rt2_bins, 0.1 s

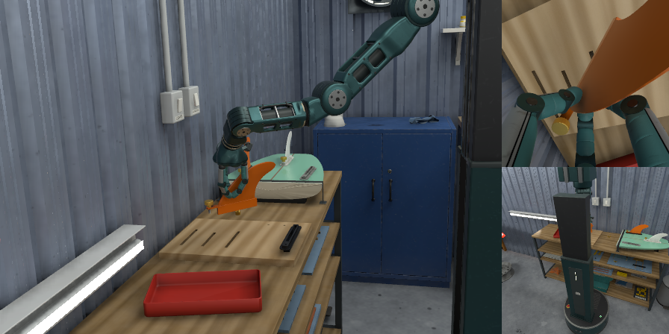R 597 152 149, 7 -9 -99, -60 79 -11, 1, tips 0 -12 152, 7 4 151, -5 3 151. Base. Camera 202 1680 587, 21 -95 -22, -98 -20 -4

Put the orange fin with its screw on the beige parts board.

0 128 138 125 125 131 161 255 128 128 128 128 129 128 128 128 128 128 128 128
